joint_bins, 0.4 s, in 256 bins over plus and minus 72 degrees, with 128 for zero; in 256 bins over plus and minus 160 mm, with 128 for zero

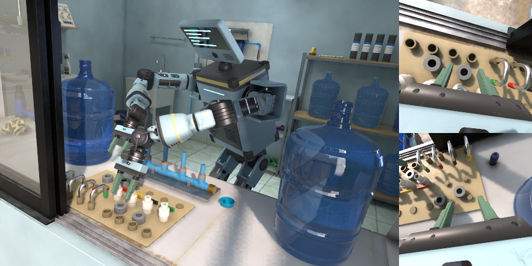R joints 118 21 -116 89 54 -41 65, 641 -49 120, 58 27 -77, 42 -91 0, 56. L joints 113 21 -116 58 72 -55 76, 723 251 84, 45 21 -87, 43 -90 1, 56. Torso joints 426. Base. Camera 1042 1124 608, -56 -77 -29, -82 56 10

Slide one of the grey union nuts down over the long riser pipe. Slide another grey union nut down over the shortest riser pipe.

117 108 128 87 165 145 76 130 126 126 128 124 128 129 127 130 128 128 128 128
